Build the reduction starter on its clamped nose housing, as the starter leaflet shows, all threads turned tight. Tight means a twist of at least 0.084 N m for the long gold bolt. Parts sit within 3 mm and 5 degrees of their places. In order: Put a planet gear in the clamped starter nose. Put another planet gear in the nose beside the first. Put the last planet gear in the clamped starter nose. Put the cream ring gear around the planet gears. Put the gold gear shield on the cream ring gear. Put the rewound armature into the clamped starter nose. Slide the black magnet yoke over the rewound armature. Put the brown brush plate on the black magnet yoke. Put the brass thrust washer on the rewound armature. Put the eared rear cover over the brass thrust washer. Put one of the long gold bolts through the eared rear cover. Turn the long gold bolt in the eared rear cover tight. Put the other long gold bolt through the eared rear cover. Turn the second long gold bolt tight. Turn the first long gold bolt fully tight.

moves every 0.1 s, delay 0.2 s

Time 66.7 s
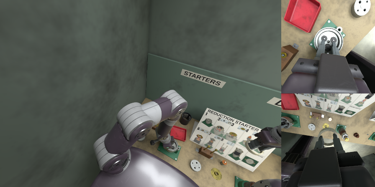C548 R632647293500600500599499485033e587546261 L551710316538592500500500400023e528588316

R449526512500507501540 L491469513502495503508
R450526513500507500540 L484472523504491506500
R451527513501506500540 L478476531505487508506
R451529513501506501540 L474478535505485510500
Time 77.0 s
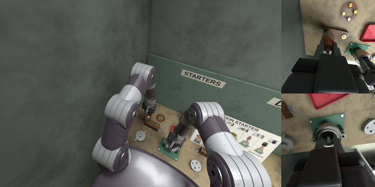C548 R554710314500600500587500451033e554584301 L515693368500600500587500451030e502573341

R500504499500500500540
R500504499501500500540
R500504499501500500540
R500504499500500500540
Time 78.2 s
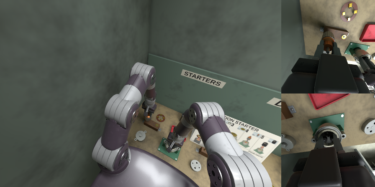C548 R554710315500600500587500451033e554584301 L515693368500600500587500451030e502573341

R500504499501500500540
R500504499500500500540
R500504499500500500540
R500504499500500500540
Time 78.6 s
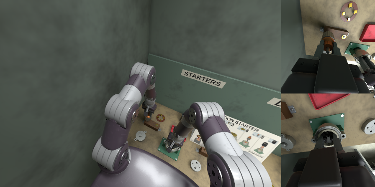C548 R554710315500600500587500451033e554584301 L515693368500600500587500451030e502573341

R500504499501500500540
R500504499501500500540
R500504499500500500540
R500504499500500500540
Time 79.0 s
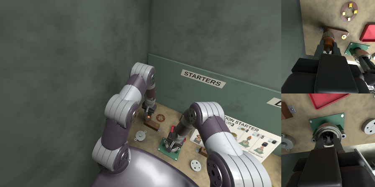C548 R554710314500600500587500451033e554584301 L515693368500600500587500451030e502573341

R500504499500500500540
R500504499501500500540
R500504499501500500540
R500504499500500500540
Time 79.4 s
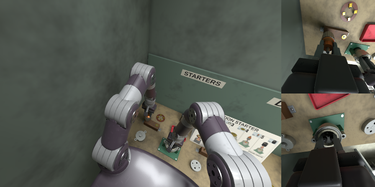C548 R554710314500600500587500451033e554584301 L515693368500600500587500451030e502573340

R500504499500500500540
R500504499500500500540
R500504499501500500540
R500504499501500500540
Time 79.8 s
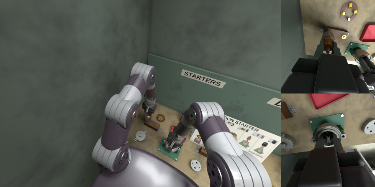C548 R554710315500600500587500451033e554584301 L515693368500600500587500451030e502573341

R500504499500500500540
R500504499500500500540
R500504499500500500540
R500504499501500500540
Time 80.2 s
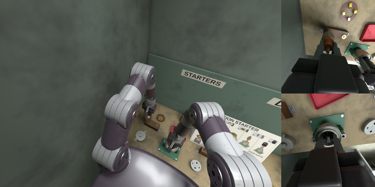C548 R554710315500600500587500451033e554584301 L515693368500600500587500451030e502573341

R500504499501500500540
R500504499500500500540
R500504499500500500490
R500502499
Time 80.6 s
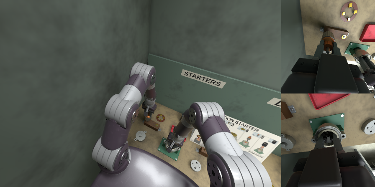C548 R554710315500600500587500451033e554584301 L515693368500600500587500451030e502573341

R500499499
R500492499
R502483498501500500504
R510478494
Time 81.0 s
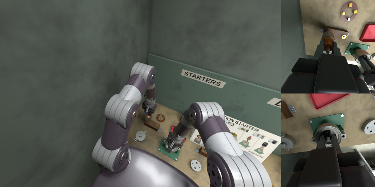C549 R554710314500600500587500451023e554584301 L515693368500600500587500451030e502573340

R520479488500500500505
R532488482
R541498477500500500505e534497488 Le500501502
R546504474e538504481 Le501501502
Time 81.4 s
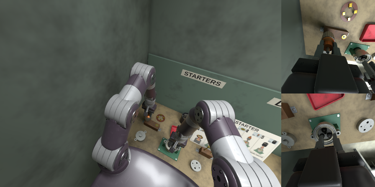C549 R558703312500600501587500451032e557577297 L515693368500600500587500451030e502573340

R547505473499500500505
R547507474
R546509475500500500504
R546511476
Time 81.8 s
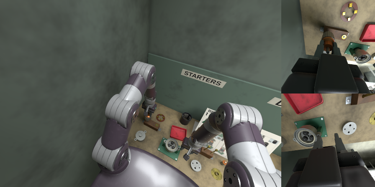C549 R575702302500600501587500451042e572576292 L515692367500600500587500451030e501572340

R547511476
R547513476
R546515476
R545517476
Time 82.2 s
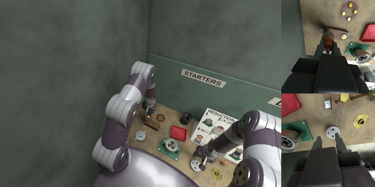C549 R593707292499600501587501452046e590580286 L515692367500600500587500451030e501572340

R545518477499500499503
R543518478
R540517479
R532514483
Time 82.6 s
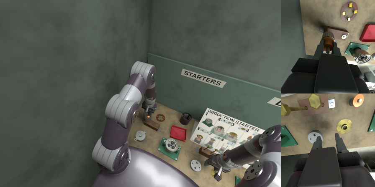C549 R611714282499600501587501451049e606587277 L515692368500600500587500451030e501572340

R523510488
R513505494
hold
hold
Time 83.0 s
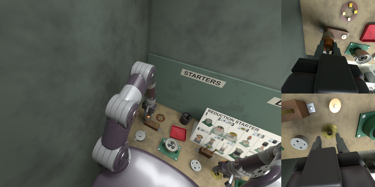C549 R623721275499600501587501452049e617593271 L514692368499600500587501451030e501572341

R500499500500500499500
hold
R500500500
hold
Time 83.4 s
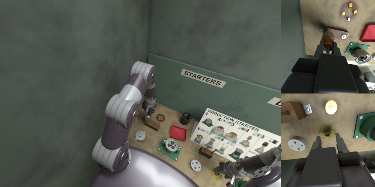C549 R625721274500600500587500451049e618594270 L515692368500600500587500451030e501572340

R499501500
R497508500
R496518500500501500500
R496522500
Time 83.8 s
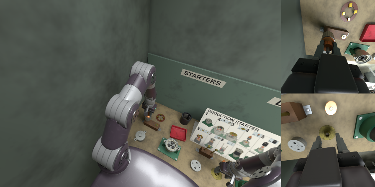C549 R625721275500600500587500452049e617595270 L515692368500600500587500451030e501572340

R498519500
R499511499
hold
hold
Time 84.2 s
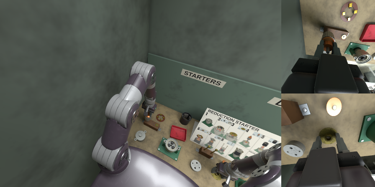C549 R624730275500600500587500451049e616603270 L515692368500600500587500451030e501572340

hold
hold
R499500500500500500460
R499500500500500500460
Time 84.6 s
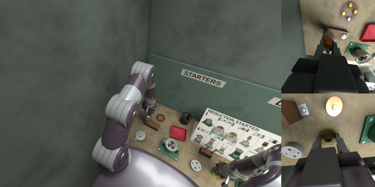C549 R624731275500600500587500451049e617604270 L515692368500600500587500451030e501572341

R499499499500500500460
R499500499500500500490
R499499499500500500490
R499499500500500499490
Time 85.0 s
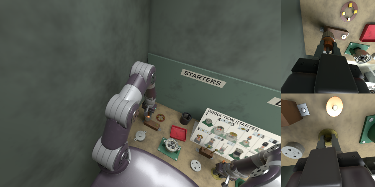C549 R624731275500600500587500451024e617604270 L515692368500600500587500451030e501572340

hold
hold
hold
hold
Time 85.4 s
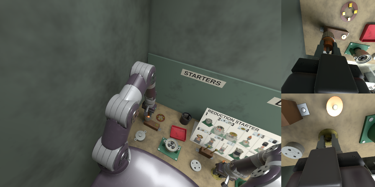C549 R624731275500600500587500451024e615604270 L515692368500600500587500451030e501572341

hold
R497489500
R493477503
R481471510
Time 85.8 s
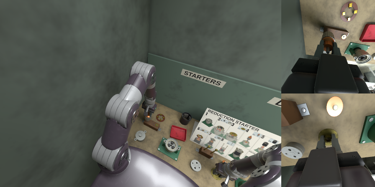C549 R624730275500600500587500451024e615604270 L515692368500600500587500451030e501572341

R467472517500500501500
R458474522
R454477523
R452480524
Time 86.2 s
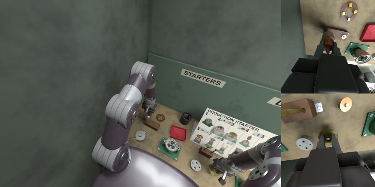C548 R615719280501600500587499451024e608594273 L515692368500600500587500451030e501572341

R451481524
R451482524
R451484524
R451485524
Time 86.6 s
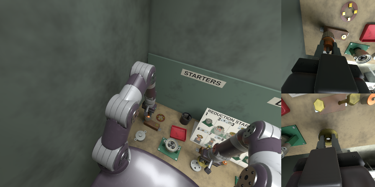C549 R597710291501600500587499451024e591585281 L515692368500600500587500451030e501572341

R451485524e465485530 Le500501500
R450488524
R451492524
R455496522
